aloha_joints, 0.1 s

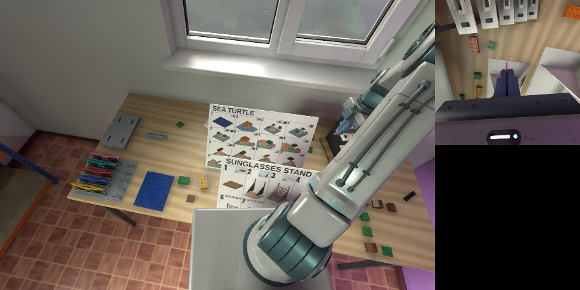R joints 44 40 5 98 3 48 -136, 465 -318 234, -1 14 -99, -100 -7 0, 1. Torso joints 595. Base. Head 0 57. Camera -7 150 870, 54 0 -84, 0 -100 0
[0.772, 0.700, 0.090, 1.707, 0.051, 0.836, -2.380, 0.01, 0.595, 0.000, 0.000, 0.000, -0.005, 0.999]

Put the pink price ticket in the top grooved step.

[0.806, 0.781, 0.088, 1.540, 0.036, 0.925, -2.414, 0.00, 0.595, 0.000, 0.000, 0.000, -0.008, 0.999]
